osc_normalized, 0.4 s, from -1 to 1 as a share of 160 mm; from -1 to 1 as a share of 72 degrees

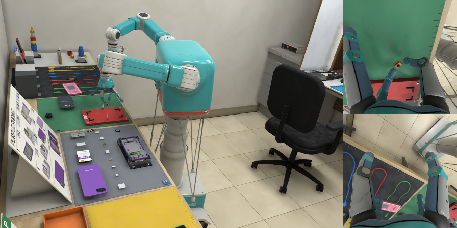R 379 -340 102, 0 0 -100, 0 100 0, 126, tips 0 -73 123, 72 0 123, 0 72 123, -72 0 123. L 402 -33 30, -6 5 -100, -54 -84 -1, 26, tips 0 20 123, 96 0 109, 0 -20 124, -96 0 109. Base. Camera 366 1455 740, -19 -87 -46, -98 16 11

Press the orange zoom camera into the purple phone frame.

[0.000, 0.000, 0.000, 0.000, 0.000, 0.000, -1.00, 0.000, 0.000, 0.000, 0.000, 0.000, 0.000, 0.000, 0.000, 0.000, 0.000, 0.000, 0.000, 0.001, 0.031, -0.039, -0.009, 0.004, 0.011, 0.59, 0.000, 0.000, 0.000, 0.000, 0.000, 0.000, 0.000, 0.000, 0.000, 0.000, 0.000, 0.000, 0.000, 0.000, 0.000]
